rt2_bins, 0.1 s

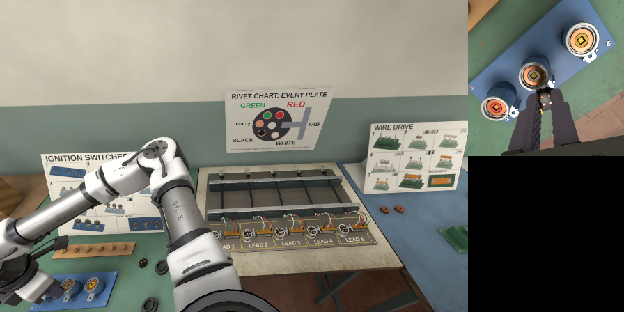R 415 454 84, -1 0 -100, -43 -90 0, 13. Base. Camera 254 -4 677, 75 -4 -66, -5 -100 0

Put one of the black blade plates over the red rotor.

0 134 140 129 129 129 150 237 128 128 128
